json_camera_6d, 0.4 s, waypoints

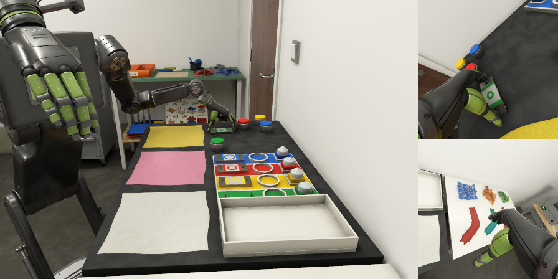R -217 -33 463, 2 92 39, 77 23 -60, 96, tips 15 -12 123, 21 106 124, 4 106 125, -13 107 122, -28 104 102. L 55 -47 1361, 3 92 39, -100 5 -3, 96, tips 15 10 123, 23 -105 125, 6 -104 125, -10 -40 66, -22 -39 59. Base. Camera 494, -2 -92 -38
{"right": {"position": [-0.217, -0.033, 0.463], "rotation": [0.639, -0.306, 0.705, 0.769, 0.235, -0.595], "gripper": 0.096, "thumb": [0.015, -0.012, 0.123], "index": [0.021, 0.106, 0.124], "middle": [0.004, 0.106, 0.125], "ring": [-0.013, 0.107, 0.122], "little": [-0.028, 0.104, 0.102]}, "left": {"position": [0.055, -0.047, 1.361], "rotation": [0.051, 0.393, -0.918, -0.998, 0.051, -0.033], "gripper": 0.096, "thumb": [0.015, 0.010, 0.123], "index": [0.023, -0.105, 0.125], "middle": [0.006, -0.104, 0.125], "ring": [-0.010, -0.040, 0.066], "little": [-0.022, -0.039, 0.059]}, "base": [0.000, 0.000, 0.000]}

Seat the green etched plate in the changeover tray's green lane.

{"right": {"position": [-0.217, -0.033, 0.463], "rotation": [0.639, -0.307, 0.705, 0.769, 0.234, -0.595], "gripper": 0.096, "thumb": [0.015, -0.012, 0.123], "index": [0.021, 0.106, 0.124], "middle": [0.004, 0.106, 0.125], "ring": [-0.013, 0.107, 0.122], "little": [-0.028, 0.104, 0.102]}, "left": {"position": [0.055, -0.047, 1.361], "rotation": [0.042, 0.390, -0.920, -0.999, 0.041, -0.028], "gripper": 0.081, "thumb": [0.016, -0.017, 0.128], "index": [0.023, -0.088, 0.128], "middle": [0.006, -0.091, 0.126], "ring": [-0.010, -0.040, 0.061], "little": [-0.021, -0.040, 0.055]}, "base": [0.000, 0.000, 0.000]}
